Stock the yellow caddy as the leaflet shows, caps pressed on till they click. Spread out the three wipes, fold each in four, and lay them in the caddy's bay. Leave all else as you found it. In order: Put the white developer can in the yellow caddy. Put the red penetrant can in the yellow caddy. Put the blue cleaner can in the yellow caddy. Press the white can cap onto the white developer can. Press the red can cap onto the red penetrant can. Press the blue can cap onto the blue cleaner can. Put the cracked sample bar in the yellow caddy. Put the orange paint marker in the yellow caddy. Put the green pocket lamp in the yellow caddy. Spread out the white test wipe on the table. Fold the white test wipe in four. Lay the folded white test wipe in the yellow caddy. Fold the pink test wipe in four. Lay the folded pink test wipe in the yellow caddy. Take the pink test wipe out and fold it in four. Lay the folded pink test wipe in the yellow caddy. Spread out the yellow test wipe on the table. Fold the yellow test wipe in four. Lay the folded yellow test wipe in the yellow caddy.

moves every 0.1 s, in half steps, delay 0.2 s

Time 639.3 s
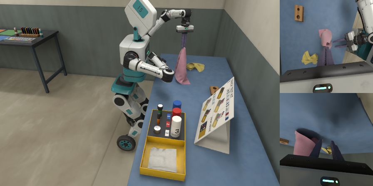C535 R570711642568568528463500593039e548671553 L589651636501600493401500486002e558603707

hold
hold
hold
hold
hold
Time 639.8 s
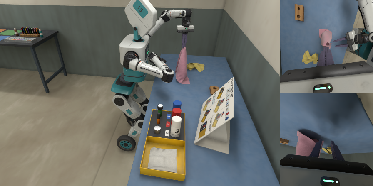C535 R570711642568568528463500593039e548671553 L590651637501600493401500486002e558603707

hold
hold
hold
hold
hold
